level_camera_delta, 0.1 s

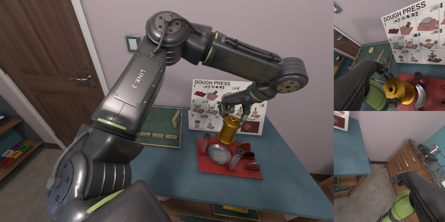R 497 323 -61, 0 100 0, 77 0 63, 96, tips 15 -12 123, 21 106 124, 4 106 125, -13 107 122, -28 104 102. L 251 323 369, 8 100 -6, 54 -9 -84, 47, tips 13 -13 125, 24 -76 125, 6 -76 125, -10 -43 56, -22 -42 51. Base. Head 51 38. Camera 574, 0 62 79, 100 0 0

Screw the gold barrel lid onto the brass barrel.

R500500500 L497502497500452501485t503477496i498510498m500510498r500501500l500500500 B500500500
